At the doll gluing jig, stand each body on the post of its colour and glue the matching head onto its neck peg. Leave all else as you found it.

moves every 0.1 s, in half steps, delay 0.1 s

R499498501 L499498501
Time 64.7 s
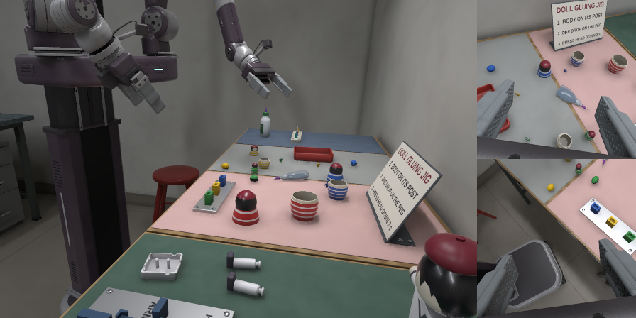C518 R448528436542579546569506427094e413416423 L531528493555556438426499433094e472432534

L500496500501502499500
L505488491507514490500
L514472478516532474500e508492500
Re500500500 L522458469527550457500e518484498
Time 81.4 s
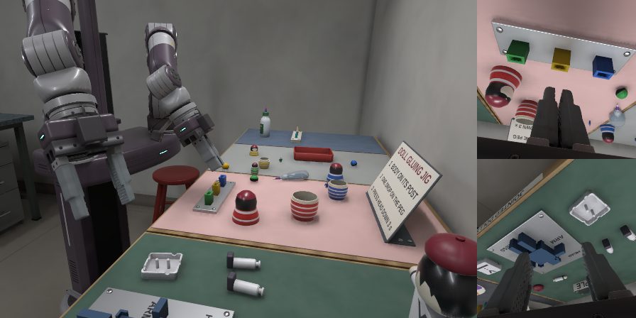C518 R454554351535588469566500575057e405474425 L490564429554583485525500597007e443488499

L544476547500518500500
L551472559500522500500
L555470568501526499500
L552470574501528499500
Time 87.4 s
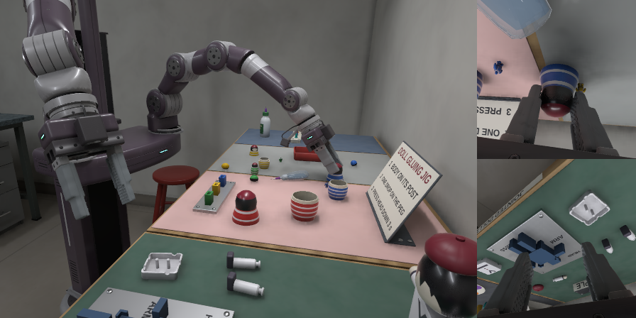C518 R454554351535588469566500575057e404474425 L571577460552581472549499587036e488499509

L499494499
L498492493
L499492486
L500492479
L500494476
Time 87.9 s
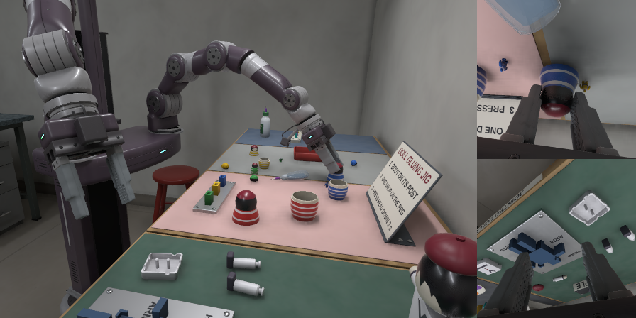C518 R454554351535588469566500575057e404474425 L571576458551581472549499587036e488499508

L499500475
L500502479
L499504486
L498502493
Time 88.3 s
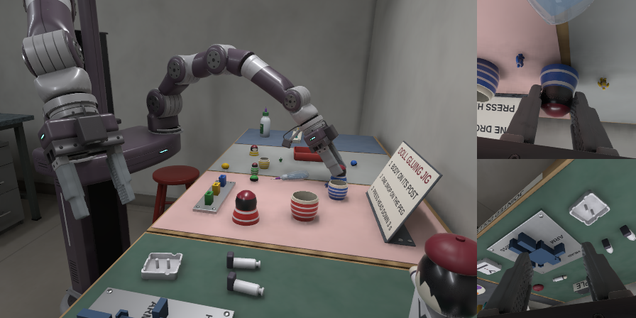C518 R454554351535588469566500575057e404474425 L572576453552581472549499587036e488502505

L499502499
hold
L499500501500500500512
L499498501
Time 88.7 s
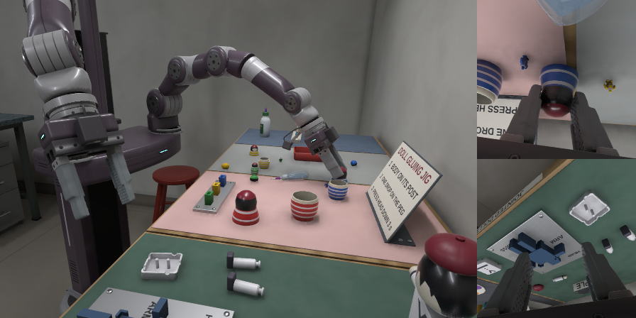C518 R454554351535588469566500575057e404474425 L571576451552581472549499587036e488503504

hold
hold
hold
L495490506
L486480509
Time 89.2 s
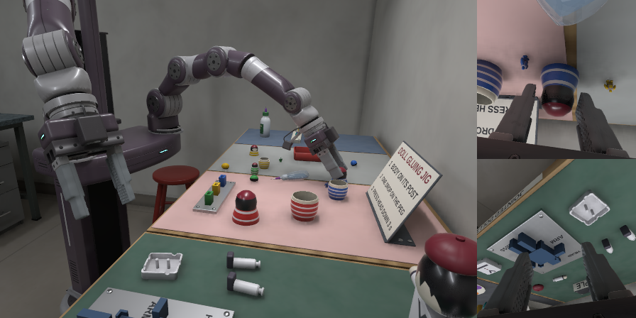C518 R454554351535588469566500575057e404474425 L571576451551581472549499587048e488503504

L480466514
L480458520
L496462537499498501500
L514474556499494501497
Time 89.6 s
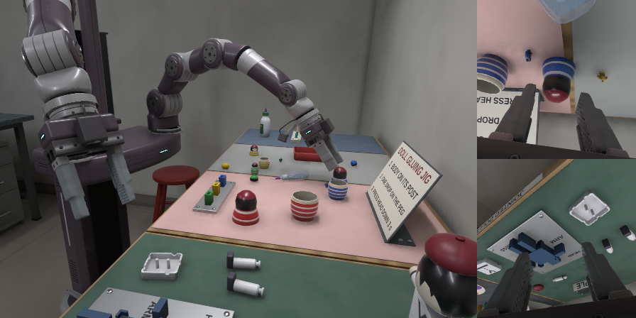C518 R454554351535588469566500575057e404474425 L568570454552581472549499587048e485496506

R500498503 L523498558500494500500
L524520548500494500500
L517530532500496500497
L508524518
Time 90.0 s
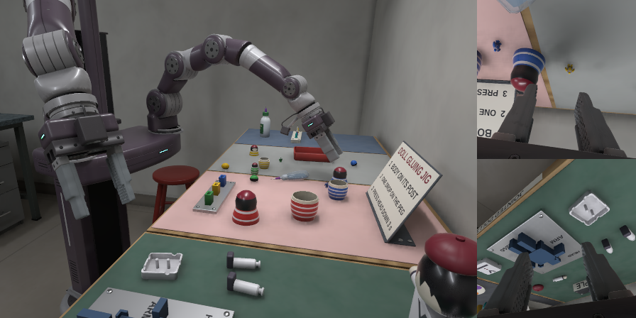C518 R454554352535588469566500575057e404474425 L572569465552581473545500589045e486495512

L500512508501498499497
hold
L499498501500500500497
hold
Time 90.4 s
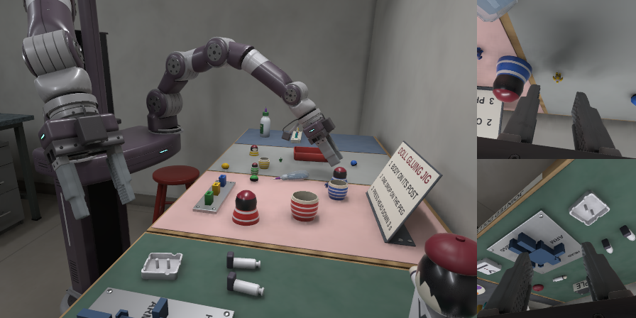C518 R454554351535588469566500575057e404474425 L573573467553581474544500590039e487496512

L499498501500500500497
hold
hold
L505510497
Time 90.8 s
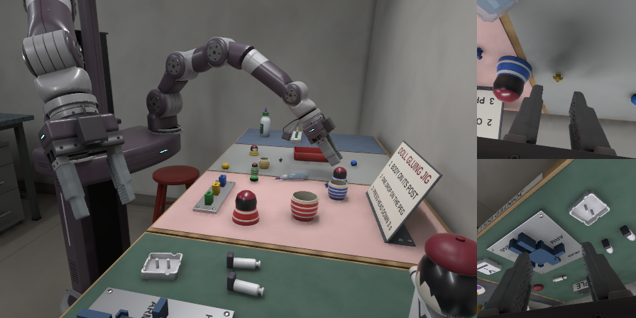C518 R454554351535588469566500575057e404474425 L573573467553581474544500590033e487496512

L515522492
L518526492
L512524495499500501497
L508518497
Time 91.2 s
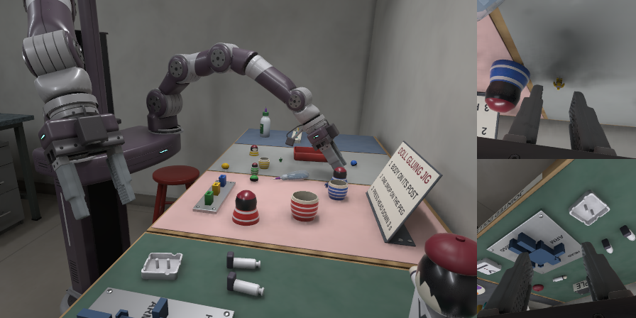C518 R454554351535588469566500575057e404474425 L576578465552581474544500590033e490500510

L507510498499500499500
L504506498
L503504500
hold
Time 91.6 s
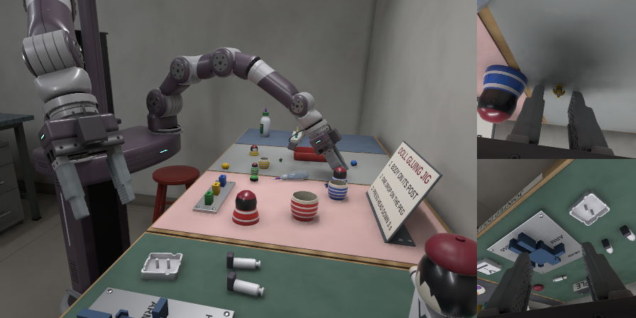C518 R454554351535588469566500575057e404474425 L578581465552581474544500590030e492504510

hold
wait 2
L500500503500500500479
hold
hold
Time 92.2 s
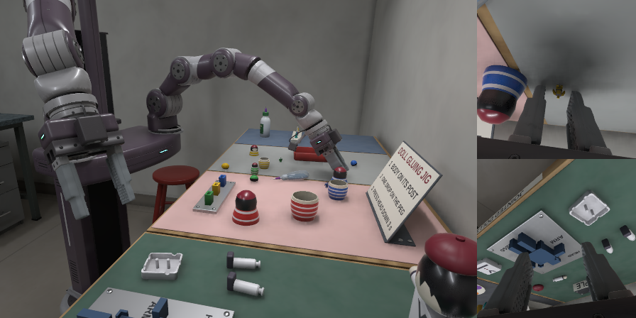C518 R454554351535588469566500575057e404474425 L578581465553581474544500590013e492504510

hold
L499496501
L499484501
L497472500
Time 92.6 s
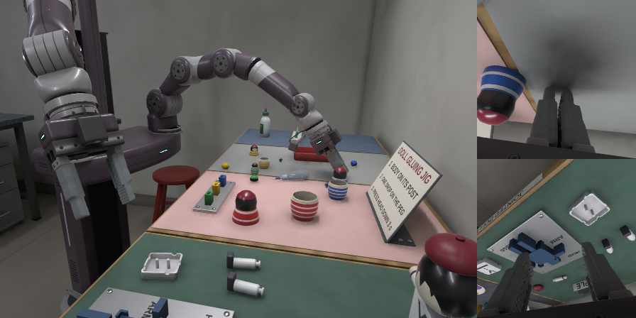C518 R454554351535588469566500575057e404474425 L578581465552581474544500590007e492504510

L494456497
L488444492500498500500
L473436479
L454440464500498500500
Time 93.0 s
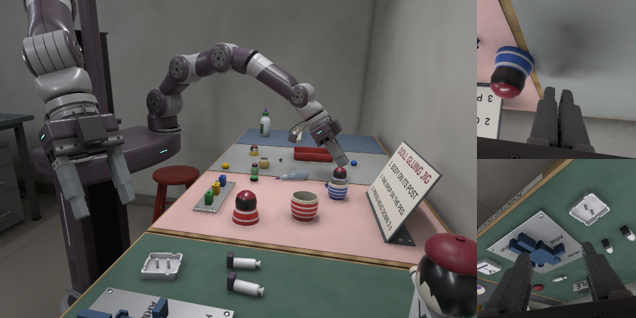C518 R454554351535588469566500575057e404474425 L577572464553581474544500590007e490500510

L435456453500496500500
L423474445500494500500
L418490445499494501500
L415500445499496501500
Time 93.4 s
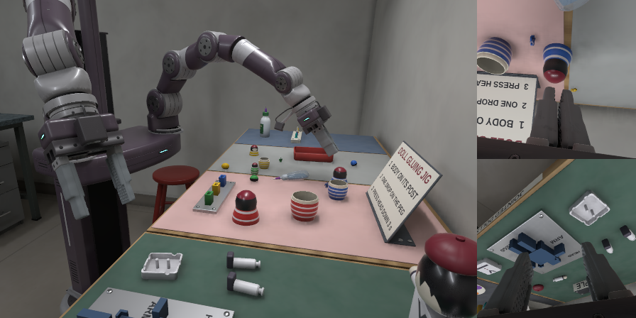C518 R454554351535588469566500575057e404474425 L564562454554581476541500591007e480492506

L412504451500496503500
L410504454500494503500
L407504457500494500500
L406504461500496500500
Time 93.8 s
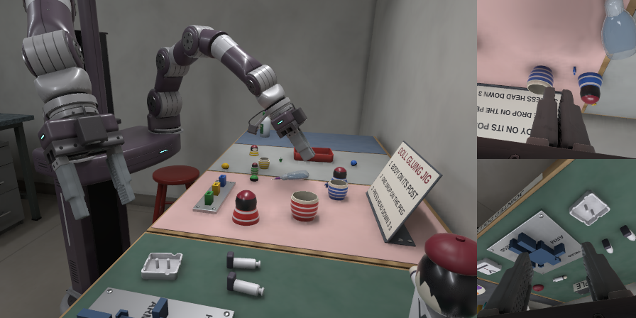C518 R454554351535588469566500575057e404474425 L545563442554581478537500593007e470489502

L405504466499496501500
L403504470499494501500
L402506474500494503500
L401506479500494503500
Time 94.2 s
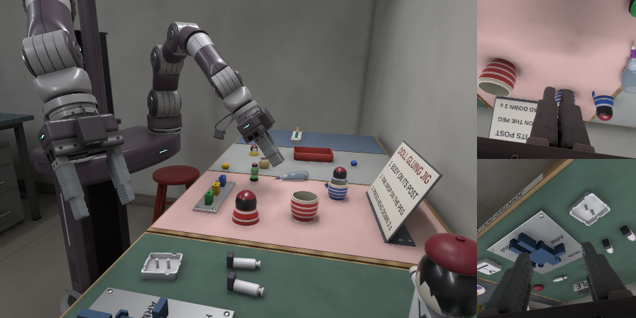C518 R454554351535588469566500575057e405474425 L524564434556580480533500594007e459487499

L400506483500494503500
L402506487500494503500
L412508494
L428512497499496501500
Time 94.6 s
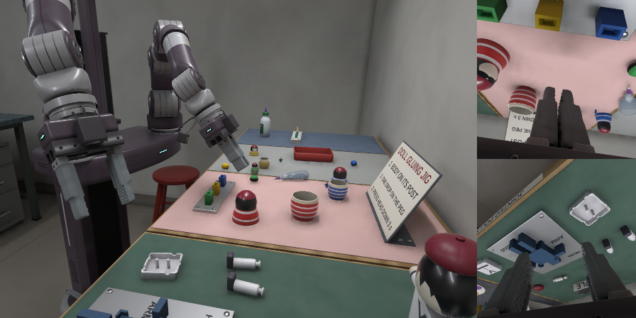C518 R454554351535588469566500575057e405474425 L502565429556581483529500596007e449486497

L448512499
L465514503501498501500
L482508502
hold
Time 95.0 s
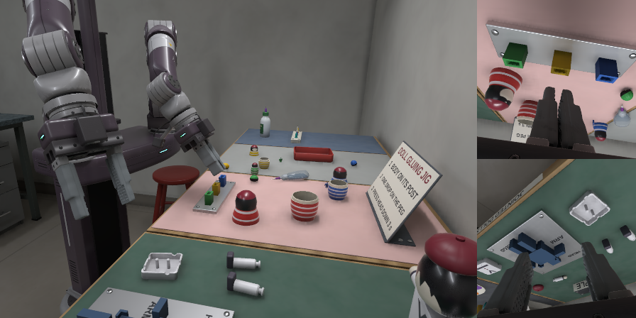C518 R454554351535588469566500575057e405474425 L490568429557581484527500596007e443486497

hold
hold
L512486508500500500523
L526474513500502500500
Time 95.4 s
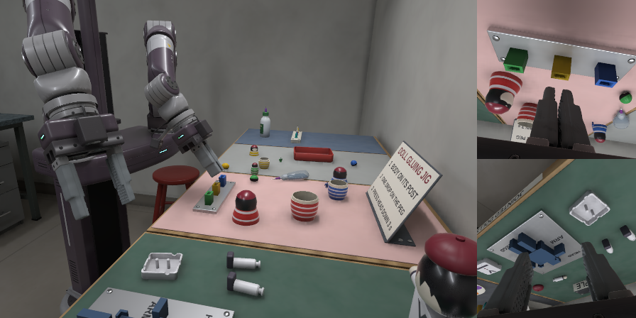C518 R454554351535588469566500575057e405474425 L490568429557581484527500596007e443487496

L545470519500504500500
L564472525499504499500
L580478534499506499500
L590484540499508499500
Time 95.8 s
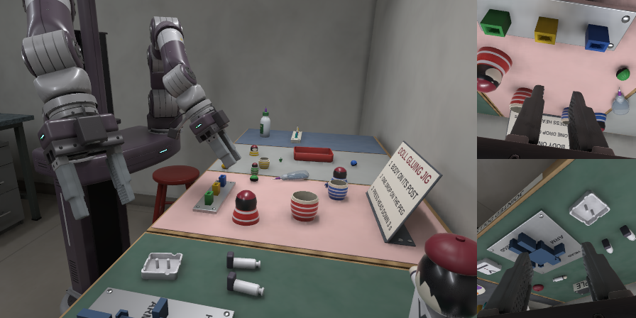C518 R454554351535588469566500575057e405474425 L501562433556581482530500595030e447484500

L592484547499508499500
L591486554500508497500
L588486557498506496500
L586486560500506497500
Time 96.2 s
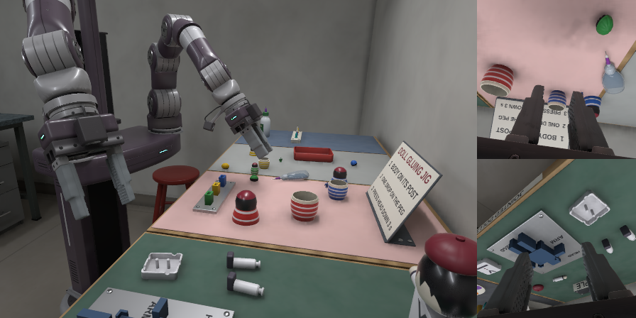C518 R454554351535588469566500575057e405474425 L522560443555580478536501593030e455481507

L583484563500508497500
L580486569500508497500
L576486574500506497500
L574488574500506497500
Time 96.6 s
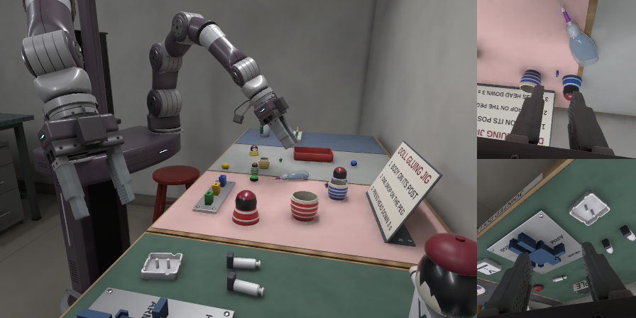C518 R454554351535588469566500575057e404474425 L540557457555580474541501591030e462479513

L562490569500506497500
L550490558501504496500
L535492545503504497500
L524492533
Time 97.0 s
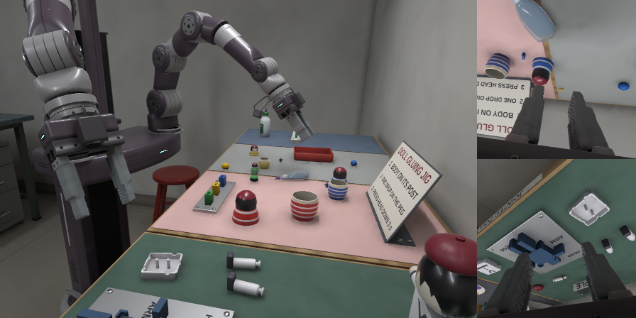C518 R454554351535588469566500575057e404474425 L553555471555579472545500589030e468477519

L512494519
L502498507500500500500
hold
hold
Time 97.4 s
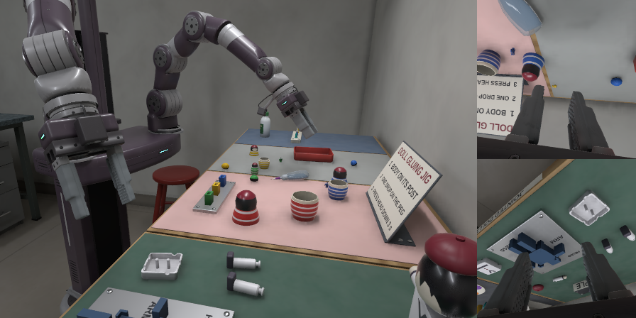C518 R454554351535588469566500575057e404474425 L555555474555579472546500589030e470477521

B501500500
B508504501
B522511502
R506500503500500500500 B535517502
B544520503
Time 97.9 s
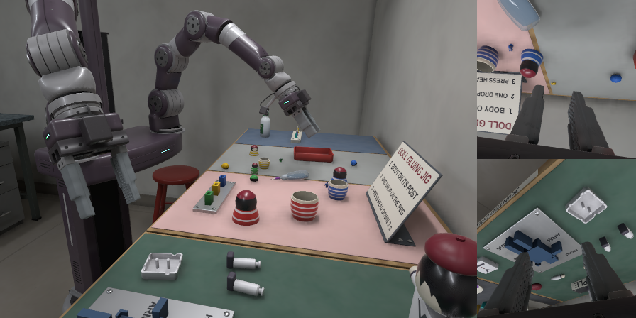C518 R458553351536588469566500575057e410474425 L558553474555578472546500589030e474477521

B546521503
B540519503
B529514502
B515507501
